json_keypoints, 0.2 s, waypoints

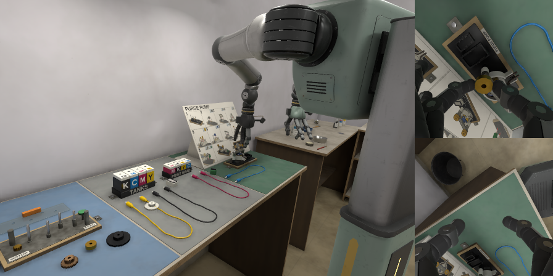R 462 -313 147, 1 0 -100, -98 18 -1, 50, tips 0 -35 145, 23 103 129, 0 33 147, -23 101 131. L 541 -70 98, 1 0 -100, -94 35 -1, 20, tips 0 20 144, 23 -77 145, 0 -18 146, -23 -79 144. Base. Camera -362 702 427, 82 -51 -26, -51 -86 7
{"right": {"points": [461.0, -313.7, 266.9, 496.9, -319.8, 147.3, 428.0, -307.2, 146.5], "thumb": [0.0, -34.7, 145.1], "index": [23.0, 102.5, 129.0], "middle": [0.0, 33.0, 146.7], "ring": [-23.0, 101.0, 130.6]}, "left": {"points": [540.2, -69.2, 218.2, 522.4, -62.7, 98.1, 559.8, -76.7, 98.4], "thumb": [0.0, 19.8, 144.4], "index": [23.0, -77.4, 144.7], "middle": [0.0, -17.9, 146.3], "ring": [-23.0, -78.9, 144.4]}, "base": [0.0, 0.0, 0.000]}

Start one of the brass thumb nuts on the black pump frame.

{"right": {"points": [461.1, -313.0, 267.0, 497.0, -319.3, 147.5, 428.0, -306.7, 146.6], "thumb": [0.0, -35.1, 145.1], "index": [23.0, 102.6, 128.9], "middle": [0.0, 33.1, 146.7], "ring": [-23.0, 102.9, 128.8]}, "left": {"points": [540.0, -66.5, 218.3, 529.0, -62.5, 98.2, 552.7, -71.4, 98.4], "thumb": [0.0, 13.6, 142.5], "middle": [0.0, -9.6, 143.6], "ring": [-23.0, -78.6, 144.5]}, "base": [0.1, -0.1, 0.000]}
